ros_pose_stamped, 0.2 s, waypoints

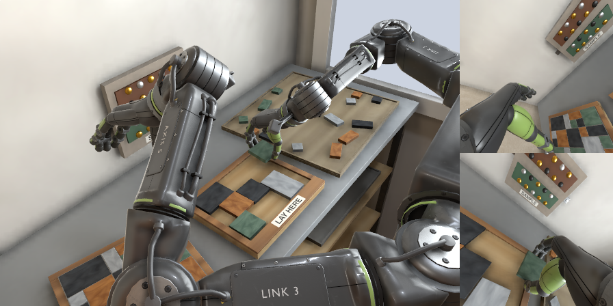R 491 -106 63, 10 -1 -100, 99 -10 10, 54, tips 15 10 125, 24 79 125, 6 79 125, -10 42 56, -22 41 51. L 513 260 274, 14 30 -94, -99 0 -15, 96, tips 15 12 123, 21 -106 124, 4 -106 125, -13 -107 122, -28 -104 102. Base. Camera 45 570 701, 50 -60 -63, -80 -60 -5
right_pose: {position: {x: 0.4906, y: -0.1064, z: 0.0631}, orientation: {x: 0.742, y: 0.668, z: 0.031, w: 0.038}}
right_gripper: {position: 0.0537}
right_thumb: {thumb_x: 0.0149, thumb_y: 0.0105, thumb_z: 0.1245}
right_index: {index_x: 0.0239, index_y: 0.0792, index_z: 0.1254}
right_middle: {middle_x: 0.0062, middle_y: 0.0792, middle_z: 0.1253}
right_ring: {ring_x: -0.0100, ring_y: 0.0423, ring_z: 0.0561}
right_little: {little_x: -0.0218, little_y: 0.0415, little_z: 0.0511}
left_pose: {position: {x: 0.5135, y: 0.2599, z: 0.2740}, orientation: {x: -0.706, y: 0.688, z: 0.055, w: 0.159}}
left_gripper: {position: 0.0960}
left_thumb: {thumb_x: 0.0151, thumb_y: 0.0120, thumb_z: 0.1231}
left_index: {index_x: 0.0211, index_y: -0.1056, index_z: 0.1242}
left_middle: {middle_x: 0.0040, middle_y: -0.1062, middle_z: 0.1253}
left_ring: {ring_x: -0.0125, ring_y: -0.1069, ring_z: 0.1215}
left_little: {little_x: -0.0281, little_y: -0.1044, little_z: 0.1022}
base: {forward: 0.0000, left: 0.0000, turn_left: 0.000}

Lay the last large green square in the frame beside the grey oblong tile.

right_pose: {position: {x: 0.4983, y: -0.0851, z: 0.0571}, orientation: {x: 0.729, y: 0.682, z: 0.032, w: 0.039}}
right_gripper: {position: 0.0397}
right_thumb: {thumb_x: 0.0154, thumb_y: 0.0248, thumb_z: 0.1234}
right_index: {index_x: 0.0235, index_y: 0.0723, index_z: 0.1249}
right_middle: {middle_x: 0.0056, middle_y: 0.0720, middle_z: 0.1244}
right_ring: {ring_x: -0.0105, ring_y: 0.0419, ring_z: 0.0567}
right_little: {little_x: -0.0208, little_y: 0.0402, little_z: 0.0521}
left_pose: {position: {x: 0.5133, y: 0.2593, z: 0.2745}, orientation: {x: -0.706, y: 0.688, z: 0.054, w: 0.159}}
base: {forward: 0.0001, left: 0.0002, turn_left: 0.000}
